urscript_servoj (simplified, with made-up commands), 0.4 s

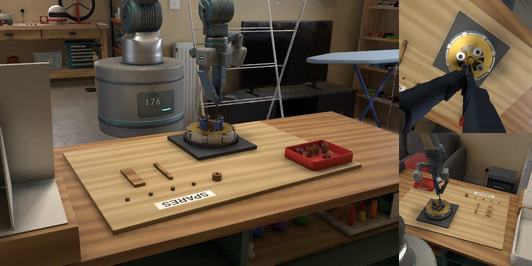R joints -4 30 117 0 30 -12, 513 32 159, 3 0 -100, -26 97 0, 4. Torso joints 249. Base. Camera 1462 -563 431, -82 47 -32, 49 87 1
servoj([-0.0651, 0.5316, 2.0474, 0.0043, 0.5263, -0.2021])
rq_move(245)
set_torso([0.249])
set_base([0.000, 0.000, 0.0000])

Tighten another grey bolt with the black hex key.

servoj([-0.0906, 0.5373, 2.0363, -0.0481, 0.5350, 0.7423])
rq_move(255)
